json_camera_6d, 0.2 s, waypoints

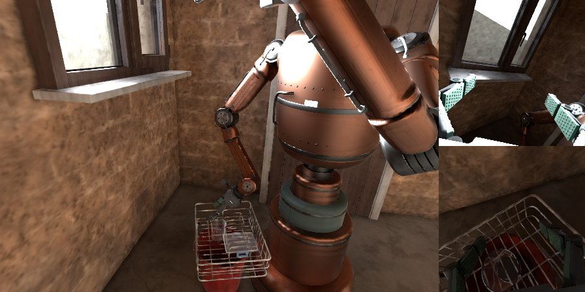R -39 341 1232, -69 59 41, 23 -36 90, 113. L 13 -342 532, -54 -25 80, 83 -33 45, 138. Camera 1182, 2 -93 -38
{"right": {"position": [-0.039, 0.341, 1.232], "rotation": [-0.685, -0.719, -0.115, 0.227, -0.361, 0.905], "gripper": 0.113}, "left": {"position": [0.013, -0.342, 0.532], "rotation": [-0.147, -0.911, -0.385, 0.829, -0.326, 0.454], "gripper": 0.138}}

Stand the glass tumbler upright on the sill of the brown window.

{"right": {"position": [-0.006, 0.347, 1.200], "rotation": [-0.668, -0.735, -0.115, 0.236, -0.356, 0.904], "gripper": 0.113}, "left": {"position": [0.012, -0.342, 0.533], "rotation": [-0.148, -0.911, -0.384, 0.829, -0.326, 0.454], "gripper": 0.138}}
